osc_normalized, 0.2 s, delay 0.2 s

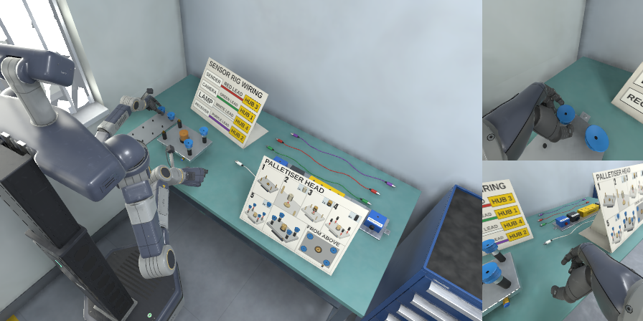R 379 -220 114, 56 33 -76, 48 -88 -3, 32, tips 15 14 124, 16 79 125, 6 43 74, -10 40 66, -21 39 60. L 686 220 49, 45 -41 -79, -67 -74 0, 29, tips 15 -16 124, 15 -77 125, 6 -43 74, -10 -40 66, -21 -39 59. Base. Camera -296 -754 1176, 59 29 -76, 48 -88 4

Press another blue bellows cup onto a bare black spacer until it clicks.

[0.000, 0.000, 0.000, 0.000, 0.000, 0.000, 0.34, 0.000, 0.000, 0.000, 0.000, 0.000, 0.000, 0.000, 0.000, 0.000, 0.000, 0.000, 0.000, 0.000, 0.000, 0.000, 0.000, 0.000, 0.000, 0.000, 0.000, 0.000, 0.59, 0.000, -0.024, 0.000, 0.000, 0.024, 0.000, 0.000, 0.000, 0.000, 0.000, 0.000, 0.000, 0.000, 0.000, 0.000, 0.000, 0.000, 0.000]
